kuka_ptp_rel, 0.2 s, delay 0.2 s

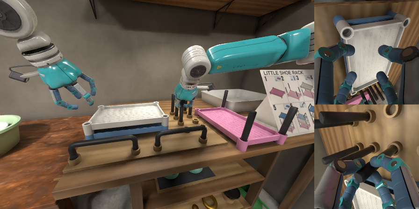R joints 66 61 -71 112 -139 82 137, 546 -302 123, 58 -26 -77, -24 85 -46, 16, tips 0 -12 123, 16 0 123, 0 17 123, -14 0 123. L joints 90 44 -82 98 -107 59 115, 553 72 180, 42 -26 -87, 76 62 18, 50, tips 0 32 123, 32 0 123, 0 -32 123, -32 0 123. Torso joints 404. Base. Head -21 20. Camera 164 -33 277, 88 -34 -34, -36 -93 0

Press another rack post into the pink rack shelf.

R: PTP_REL {A1 3.00, A2 0.95, A3 1.76, A4 -2.76, A5 9.34, A6 0.61, A7 -4.84}
R: GRIP(0.5)
R: SET_thumb({thumb_x 0.0, thumb_y -1.5, thumb_z 1.0})
R: SET_index({index_x 1.2, index_y 0.0, index_z 0.6})
R: SET_middle({middle_x 0.5, middle_y 1.2, middle_z 1.2})
R: SET_ring({ring_x -2.1, ring_y 0.0, ring_z 0.8})
L: PTP_REL {A1 -0.06, A2 -0.07, A3 -0.04, A4 -0.04, A5 -0.08, A6 -0.04, A7 0.03}
L: GRIP(50.5)
